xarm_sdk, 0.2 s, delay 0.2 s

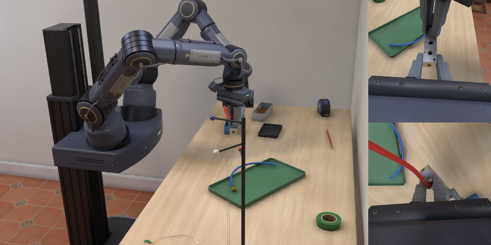R 523 -129 140, 1 0 -100, -87 49 -1, 12. L 515 -65 123, 9 -85 -52, -99 -10 0, 25. Camera 818 -1571 734, -29 88 -37, 96 29 -4
right.set_servo_cartesian([522.6, -128.9, 140.0, -179.6, 0.2, -119.6])
right.set_gripper_position(96)
left.set_servo_cartesian([515.3, -64.8, 122.7, -179.7, -58.5, -84.4])
left.set_gripper_position(190)

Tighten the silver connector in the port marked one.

right.set_servo_cartesian([523.0, -129.6, 139.3, -179.6, 0.2, -113.1])
right.set_gripper_position(211)
left.set_servo_cartesian([515.4, -63.3, 122.7, -179.9, -58.7, -84.2])
left.set_gripper_position(0)
